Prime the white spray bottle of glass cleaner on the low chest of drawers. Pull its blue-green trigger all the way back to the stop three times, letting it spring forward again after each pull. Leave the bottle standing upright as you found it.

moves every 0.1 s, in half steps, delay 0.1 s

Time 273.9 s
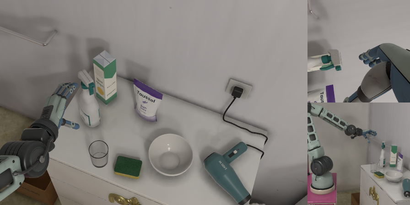C556 R459708384558560555470454583081t513488603i518590604m503591605r489591602l477589585e401641254

R485522553510482478500
R491524550508484481500
R499524545506486485500
R505520537506490489500
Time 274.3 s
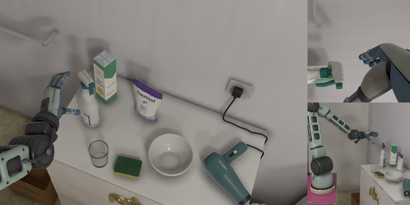C556 R457713396559548565453455576081t513488603i518590604m503591605r489591602l477589585e405639271

R505516528504494493500
R503510515
R502504505
hold
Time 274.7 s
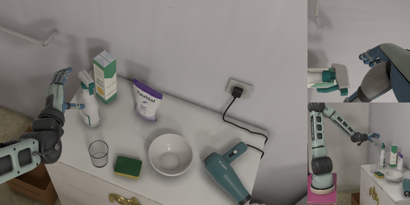C556 R458716400559545567450455574081t513488603i518590604m503591605r489591602l477589585e406640278

hold
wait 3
R499496497
hold
hold
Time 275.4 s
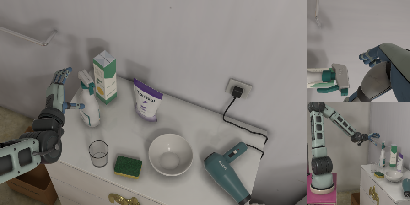C556 R458715400559546567450455574081t513488603i518590604m503591605r489591602l477589585e406639277

R498508508
R498520521500498500500
R505528532
R513530539500496500500
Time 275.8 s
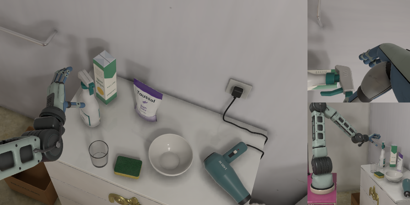C556 R458720405558546568449455574081t513488603i518590604m503591605r489591602l477589585e405641285

R518528539
R522524535
R520518527
R518514521
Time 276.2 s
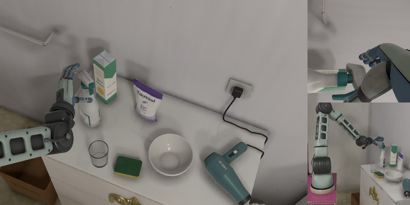C556 R463725412557546568448456573081t513488603i518590604m503591605r489591602l477589585e403646298

R513508514
R507504508
R503500504
hold
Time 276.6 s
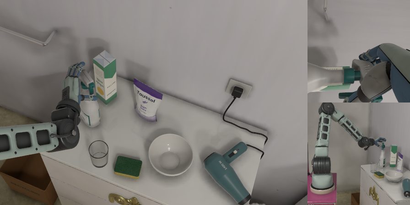C556 R464727415557546568448456573081t513488603i518590604m503591605r489591602l477589585e403648302

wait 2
Rt500509502i500491502m500492501r500492500l500494503
Rt500512502i500487502m500488501r500488500l500491505
Rm500488500r500487500l500493504
Rt500510500m500488500r500487500
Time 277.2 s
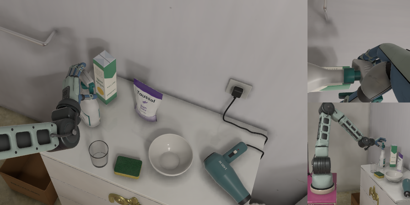C556 R464727415557546568448456573071t513497605i518580606m503582605r490581602l477583589e403648302

Rt500505501i500499500m500499500r500497500l500496502
Rt501519501i500494501m500497500r500498500
Rt501532499i500487501m500494500
Rt502535497i499484501m500491500r501495500
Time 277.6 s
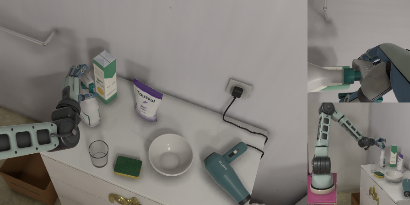C556 R464727415557546568448456573065t513501605i518578606m503580605r489577602l477578591e403648302

Rt500530495i499482499m500488499r501493500l500498501
Rt498525495i500482499m500487499r501492500l500497501
Rt497525495i500482499
Rt497527495i500484499r501493500
